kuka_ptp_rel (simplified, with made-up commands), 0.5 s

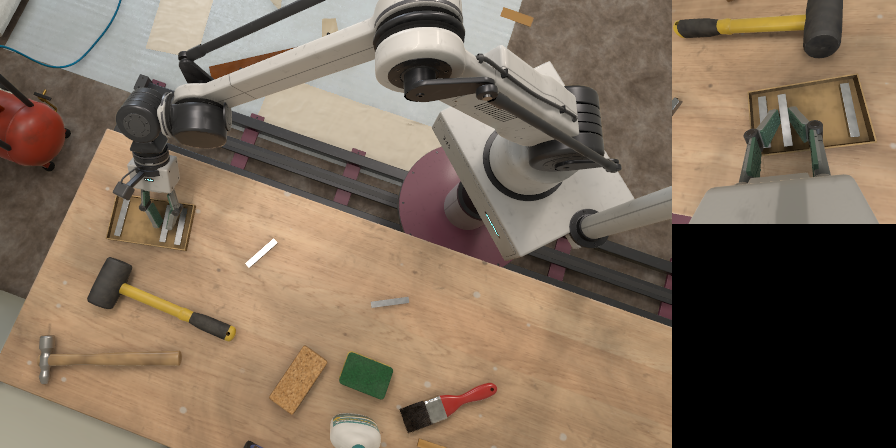R joints 26 48 124 39 85 -83, 813 -207 21, 35 52 -78, 83 -56 0, 15. Torso joints 222. Camera 573 110 987, -9 -16 -98, -90 44 1

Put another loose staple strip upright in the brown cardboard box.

PTP_REL {A1 -0.16, A2 -2.07, A3 -0.96, A4 -0.07, A5 -0.41, A6 0.52}
GRIP(17.3)
